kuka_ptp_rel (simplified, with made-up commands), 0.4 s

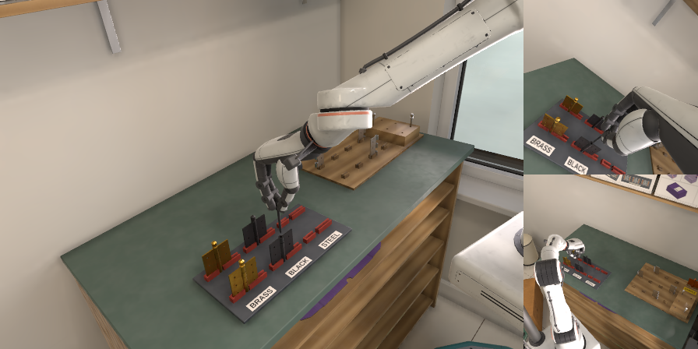R joints -60 5 114 -63 46 68, 439 446 192, 10 2 -99, 97 23 10, 0, tips 23 54 176, 34 75 178, 9 75 178, -14 61 79, -31 60 72. Torso joints 526. Base. Camera -154 782 671, 76 -39 -51, -51 -85 -11

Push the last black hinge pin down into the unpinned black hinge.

PTP_REL {A1 -0.04, A2 0.59, A3 0.90, A4 -1.23, A5 -1.26, A6 2.49}
